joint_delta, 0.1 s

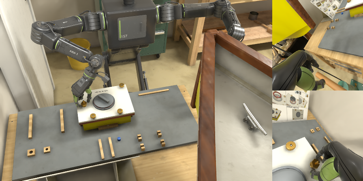R joints 117 54 -124 117 68 -95 127, 450 -331 136, 0 -2 -100, 41 -91 2, 22, tips 15 21 124, 15 73 126, 6 44 74, -10 41 65, -21 39 59. L joints 117 79 -112 98 108 -59 -21, 476 378 192, 1 -1 -100, -80 60 -1, 22, tips 15 -21 124, 15 -73 125, 7 -43 74, -10 -40 66, -21 -39 60. Torso joints 377. Base. Camera 1373 -308 1095, -69 18 -70, 25 97 1

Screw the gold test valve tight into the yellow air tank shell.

R522612490567396642230500t500500500i501500500m500500500r500499501l501500499 L500499500499500500500499t500501500i500500500m500500500r500500499l500500500 B500500500
